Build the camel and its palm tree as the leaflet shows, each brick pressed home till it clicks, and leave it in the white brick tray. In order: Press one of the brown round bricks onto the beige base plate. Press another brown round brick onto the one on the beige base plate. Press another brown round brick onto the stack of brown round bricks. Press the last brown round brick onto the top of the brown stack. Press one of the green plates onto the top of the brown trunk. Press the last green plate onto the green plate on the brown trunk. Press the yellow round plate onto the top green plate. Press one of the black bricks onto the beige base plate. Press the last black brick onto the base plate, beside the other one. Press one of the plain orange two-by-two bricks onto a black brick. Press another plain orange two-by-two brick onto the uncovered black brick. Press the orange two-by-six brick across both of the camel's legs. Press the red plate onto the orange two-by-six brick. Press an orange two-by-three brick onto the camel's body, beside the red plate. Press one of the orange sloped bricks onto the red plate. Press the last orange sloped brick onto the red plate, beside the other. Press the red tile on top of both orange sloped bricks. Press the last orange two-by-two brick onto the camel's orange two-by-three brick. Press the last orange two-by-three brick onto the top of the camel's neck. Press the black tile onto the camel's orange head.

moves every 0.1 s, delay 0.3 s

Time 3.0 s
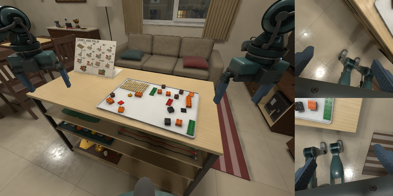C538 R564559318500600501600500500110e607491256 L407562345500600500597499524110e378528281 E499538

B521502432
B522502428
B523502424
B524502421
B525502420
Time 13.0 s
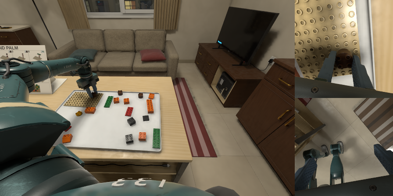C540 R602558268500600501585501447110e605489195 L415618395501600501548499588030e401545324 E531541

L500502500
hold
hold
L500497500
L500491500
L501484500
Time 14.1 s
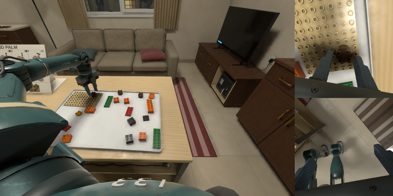C541 R602558268500600501585500447110e605489194 L417613394500600500548500588040e400543322 E531541

L555500501500495500500
L555500500500495499500e521498514
L556500500500494499500
L555500500500494500500
L555500500501495500500
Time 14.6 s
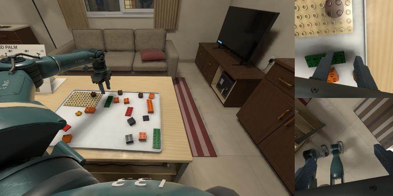C541 R602558268500600501585500447110e605489194 L440610394501600500541500591040e406544327 E531541

L556500500501495499500
L554501500500495499500
L549505500500495499500
L543508499500496499500
L528508500500497500500
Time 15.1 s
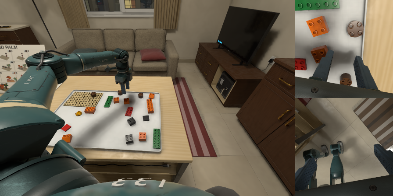C541 R602558268500600501585500447110e605489194 L470610393501600500531499595040e422544335 E531541

L515506500
L505503500
L501501500
hold
hold
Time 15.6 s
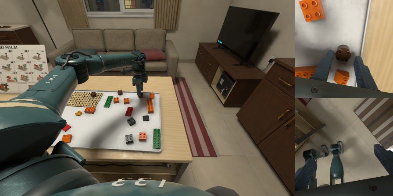C541 R602558268500600501585500447110e605489194 L489613392502600500525500597040e436546339 E531541

L499504499
L498508499
L499511499
L500513500
L500511500
L500507500
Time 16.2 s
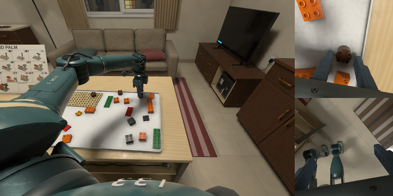C541 R602558268500600501585500447110e605489194 L489616392502600500525500597040e436547339 E531541

L500503500501500500500
L500501500501500500460
hold
L500500500
hold
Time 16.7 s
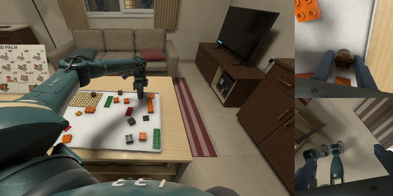C541 R602558268500600501585500447110e605489194 L489620392502600501525499597039e437549339 E531541

L499500500
L496498500
L490494500
L476486500500499500500
L461479501499497500500
L450478501499497500500
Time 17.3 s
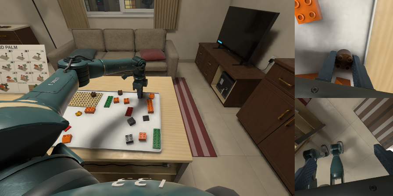C541 R602558268500600501585500447110e605489194 L488619392502600501525499597030e435548338 E531541

L445482500499497500500
L444489500500497500500e465490486
L443496501500497500500
L443499501500497500500
L442500501499496500500
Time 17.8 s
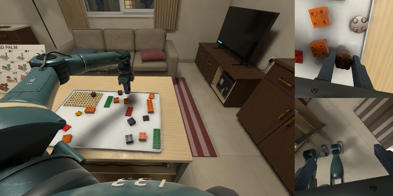C541 R602558268500600501585500447110e605489194 L467610393502600500521499598030e419544334 E531541

L442500500499496501500
L443501500500497501500
L448502500500497500500
L456502500500497500500
L470503501
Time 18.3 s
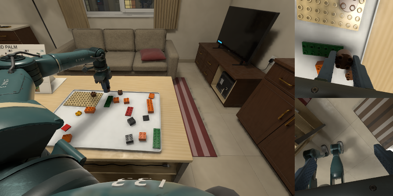C541 R602558268500600501585500447110e605489194 L433609394502600500514500599030e402542324 E531541

L484504501
L494503500
hold
hold
hold
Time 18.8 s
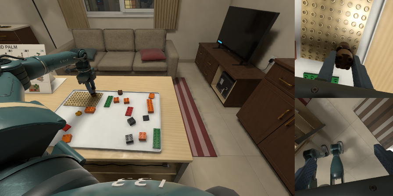C541 R602558268500600501585500447110e605489194 L416610394502600500511500599030e399543322 E531541

L501502500500499500500
L501504500
L500506500
L500506500
L500508499
L500510499
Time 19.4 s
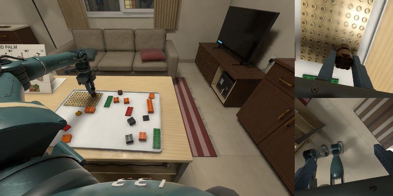C541 R602558268500600501585500447110e605489194 L416611394502600500510500599030e399543322 E531541

L500513499
L500514499
hold
hold
hold
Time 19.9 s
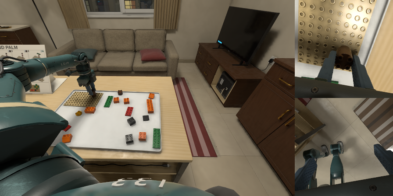C541 R602558268500600501585500447110e605489195 L415614395502600501510499599030e399544323 E531541

L500508500
L500503500499500500510
L500502500
hold
L501500499
L501497499
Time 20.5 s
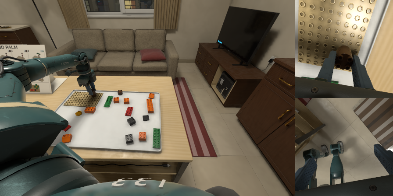C541 R602558268500600501585500447110e605489194 L415613394502600501510499599030e399544322 E531541

L500491500
L499484500
L498481498
L495483493500499500500
L486489482500498500500
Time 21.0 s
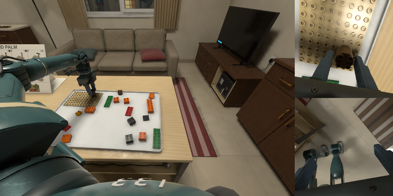C541 R602558268500600501585500447110e605489194 L416612394502600500510500599040e399543322 E531541

L477497469500496500500
L469500459500495500500
L464500453500495500500
L463501450499495499500
L463502450499495499500e475497451
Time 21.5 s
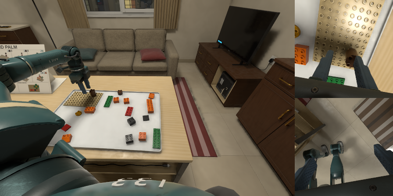C541 R602558268500600501585500447110e605489194 L410605386502600500507499600040e391541314 E531541

L464507451499495500500e480499451
L465512453499495500500e485499452
L470516460500495500500e490499462
L478516470500496500500
L487512483
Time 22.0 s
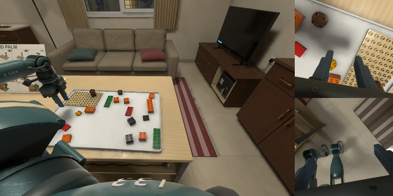C541 R602558268500600501585500447110e605489194 L389607361502600500497500600040e376539287 E531541

L495507493
hold
hold
L500500500
hold
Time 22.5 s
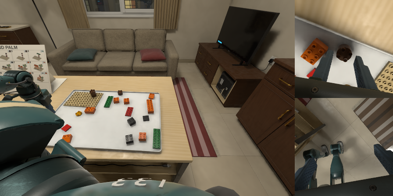C541 R602558268500600501585500447110e605489194 L379614347502600501492499600040e373539274 E531541

hold
L500504501499498501500
L500508501499497501500
L499511501
L499512501
L500510500
L501507500
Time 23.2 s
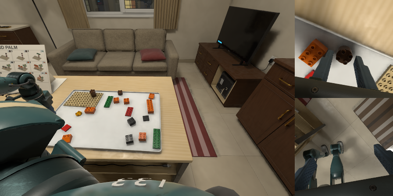C541 R602558268500600501585500447110e605489194 L379617347501600499489501599040e373539276 E531541

L500504500
L500502500500500500460
L500500500
hold
hold
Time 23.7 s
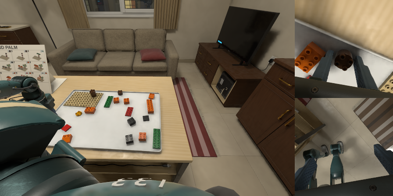C541 R602558268500600501585500447110e605489194 L379621347501600500489501599040e373539277 E531541

hold
L502498503
L506494508500499500500
L515486520500498500500
L523478531500497500500e506503525
L530473539500496500500e509505532
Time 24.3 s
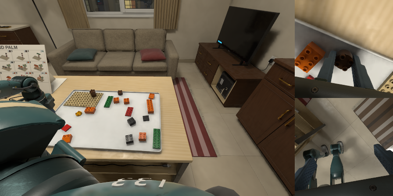C541 R602558268500600501585500447110e605489194 L379620348501600500489501599030e373539278 E531541

L533473543500495500500
L534478545500495500500
L534486545500495500500
L534494545501495500500
L533499544501496500500
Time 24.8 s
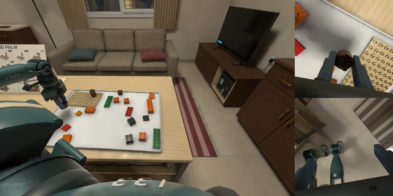C541 R602558268500600501585500447110e605489194 L392608364501600500483501599030e377540292 E531541

L531501540501496500500
L527502535501496500500
L517503524
L508504512
L503503504
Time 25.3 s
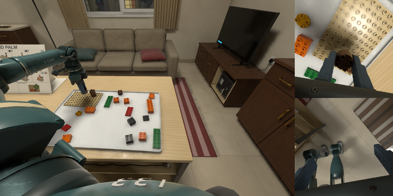C541 R602558268500600501585500447110e605489194 L412605389502600500474501596030e395542318 E531541

L501501501500499500500
hold
L500500500500500500500
hold
L499502499
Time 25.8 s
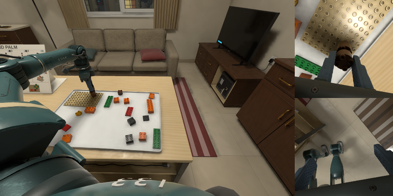C541 R602558268500600501585500447110e605489194 L416606394502600500472500596030e399542321 E531541

L498505499
L498506500
L499506500
L500507500
L500509500
L500513500e502498503
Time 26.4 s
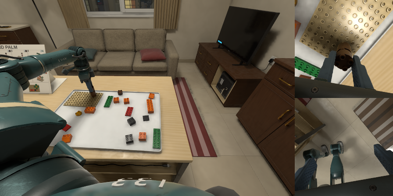C541 R602558268500600501585500447110e605489194 L415608394502600500472500596030e399543321 E531541

L500513500e502498501
Le501502500
L500514499
hold
hold
